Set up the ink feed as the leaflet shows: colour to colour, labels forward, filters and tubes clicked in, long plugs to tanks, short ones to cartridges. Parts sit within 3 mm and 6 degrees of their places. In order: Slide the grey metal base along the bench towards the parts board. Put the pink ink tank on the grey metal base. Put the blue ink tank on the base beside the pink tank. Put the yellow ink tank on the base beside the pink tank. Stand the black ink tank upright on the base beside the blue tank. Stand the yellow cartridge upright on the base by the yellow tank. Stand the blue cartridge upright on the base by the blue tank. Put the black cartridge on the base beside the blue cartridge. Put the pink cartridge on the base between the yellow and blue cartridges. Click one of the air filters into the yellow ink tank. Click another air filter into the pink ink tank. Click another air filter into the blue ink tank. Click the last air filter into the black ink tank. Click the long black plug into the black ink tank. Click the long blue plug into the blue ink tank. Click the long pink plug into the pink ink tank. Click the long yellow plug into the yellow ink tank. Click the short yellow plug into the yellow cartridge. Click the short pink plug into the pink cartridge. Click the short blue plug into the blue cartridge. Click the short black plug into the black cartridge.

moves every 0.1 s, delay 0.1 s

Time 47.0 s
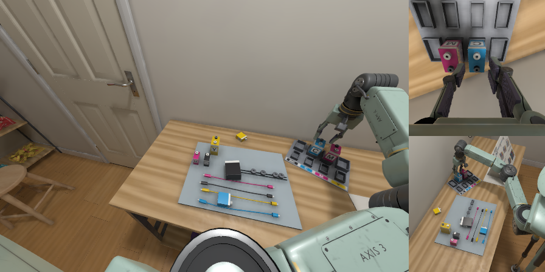C543 R634603359512598513424500565045e593564270 E519543

R500500500
hold
R493498501500502500530
R480495501500505500500
R465493501501509500500e502498489
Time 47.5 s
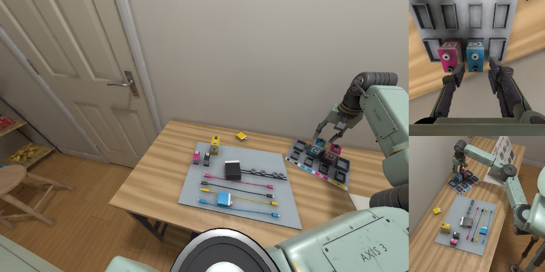C543 R631602359512598513426500568052e593563269 E519543

R454493501501512499500e502498488
R449495501500513499500e501497493
R448495502500513500500
R447496502500513500500
R447497501500513500500
